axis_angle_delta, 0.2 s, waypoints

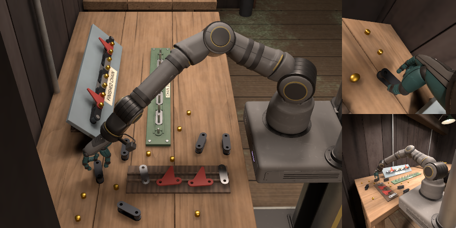R 639 139 38, 0 0 -100, 98 22 0, 22, tips 13 15 105, 13 64 105, 5 36 62. Base. Camera 439 958 984, -1 -74 -67, -100 2 0

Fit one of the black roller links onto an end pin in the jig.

position: 0.0 0.0 -0.9; gripper: 1.7; thumb: 0.0 0.3 0.0; index: 0.0 -0.2 0.0; middle: 0.0 0.0 0.0
base: 0.0 0.0 0.0
